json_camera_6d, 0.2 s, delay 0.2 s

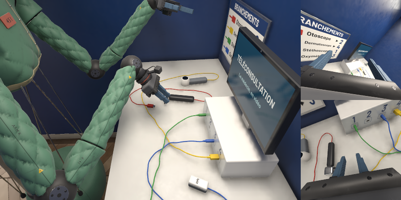R 72 -11 858, 71 61 36, -16 63 -76, 32. L 157 -421 899, 69 48 -54, -68 20 -70, 110. Camera 635, -6 -77 -63
{"right": {"position": [0.072, -0.011, 0.858], "rotation": [0.684, -0.480, -0.548, -0.160, 0.635, -0.756], "gripper": 0.032}, "left": {"position": [0.157, -0.421, 0.899], "rotation": [0.233, -0.853, -0.468, -0.682, 0.200, -0.703], "gripper": 0.110}}

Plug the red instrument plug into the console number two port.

{"right": {"position": [-0.010, -0.025, 0.904], "rotation": [0.682, -0.441, -0.583, -0.231, 0.627, -0.744], "gripper": 0.032}, "left": {"position": [0.157, -0.421, 0.899], "rotation": [0.232, -0.853, -0.468, -0.683, 0.200, -0.703], "gripper": 0.110}}
